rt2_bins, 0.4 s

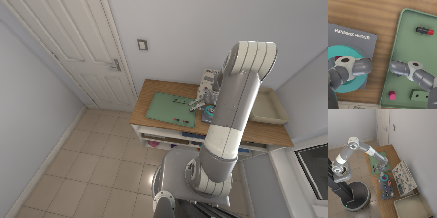R 532 -99 992, -19 9 -98, -4 99 10, 26, tips 0 -28 158, 30 124 157, 0 21 160, -30 125 157. Base. Camera 11 165 1724, 56 7 -83, 13 -99 0

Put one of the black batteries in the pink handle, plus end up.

0 119 151 119 128 134 188 227 128 131 128 128 127 129 128 125 126 128 127 129 128 128 128
